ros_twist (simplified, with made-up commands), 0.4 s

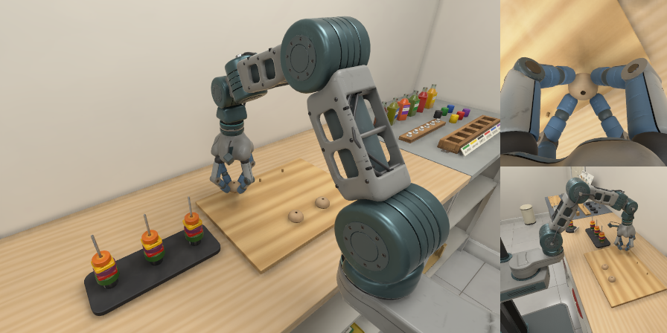R 651 -22 67, 0 0 -100, 100 8 0, 34, tips 0 -27 156, 26 0 155, 0 26 155, -26 0 155. Base. Camera 115 343 516, 67 -53 -52, -62 -78 -1

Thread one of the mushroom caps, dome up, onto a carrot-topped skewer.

twist: {linear: {x: -0.011, y: 0.073, z: 0.051}, angular: {x: -0.02, y: 0.01, z: 0.02}}
gripper: {position: 0.019}
thumb: {thumb_x: 0.000, thumb_y: 0.000, thumb_z: 0.000}
index: {index_x: 0.000, index_y: 0.000, index_z: 0.000}
middle: {middle_x: 0.000, middle_y: 0.000, middle_z: 0.000}
ring: {ring_x: 0.000, ring_y: 0.000, ring_z: 0.000}
cmd_vel: {linear: {x: 0.000, y: 0.000}, angular: {z: 0.000}}
